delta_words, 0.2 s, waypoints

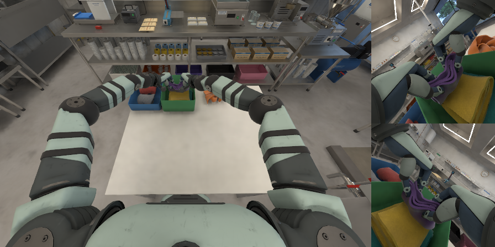R -25 483 601, -35 89 30, -28 -40 87, 8, tips 12 21 105, 18 42 106, 3 42 106, -11 38 102. L -78 484 602, 38 90 23, -39 39 -83, 8, tips 13 -22 106, 19 -43 106, 3 -43 105, -11 -39 102. Base. Head 0 56. Camera 1408, 0 83 56, 100 0 0

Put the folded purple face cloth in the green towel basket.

R down 4 near 3 tipnear 3 ccw 1 close 8t502518495i499491497m501494497r500499499 L down 5 near 4 tipnear 2 ccw 1 close 8t501482495i498509497m500503498r500502499 B500500500
